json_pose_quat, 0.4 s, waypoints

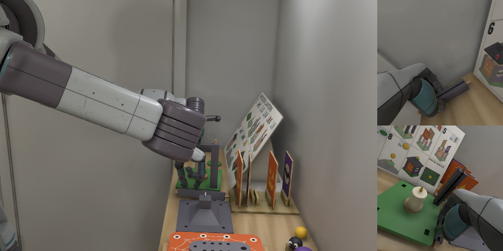R 565 216 866, 1 0 -100, 92 -40 1, 8, tips 21 38 154, 23 78 155, 8 54 93. L 672 649 847, 2 13 -99, -14 -98 -14, 20, tips 21 -37 153, 30 -77 155, 5 -78 154. Base. Camera 335 -973 1414, 17 95 -27, 98 -17 2
{"right": {"position": [0.565, 0.216, 0.866], "rotation": [0.002, 0.835, 0.550, 0.002], "gripper": 0.008, "thumb": [0.021, 0.038, 0.154], "index": [0.023, 0.078, 0.155], "middle": [0.008, 0.054, 0.093]}, "left": {"position": [0.672, 0.649, 0.847], "rotation": [0.068, -0.995, 0.073, -0.006], "gripper": 0.020, "thumb": [0.021, -0.037, 0.153], "index": [0.030, -0.077, 0.155], "middle": [0.005, -0.078, 0.154]}, "base": [0.000, 0.000, 0.000]}

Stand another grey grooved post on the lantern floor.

{"right": {"position": [0.560, 0.207, 0.859], "rotation": [0.001, 0.815, 0.579, -0.001], "gripper": 0.007, "thumb": [0.021, 0.039, 0.153], "middle": [0.008, 0.054, 0.092]}, "left": {"position": [0.672, 0.648, 0.846], "rotation": [0.068, -0.995, 0.073, -0.005], "gripper": 0.005, "thumb": [0.022, -0.059, 0.146], "index": [0.029, -0.061, 0.149], "middle": [0.006, -0.070, 0.151]}}
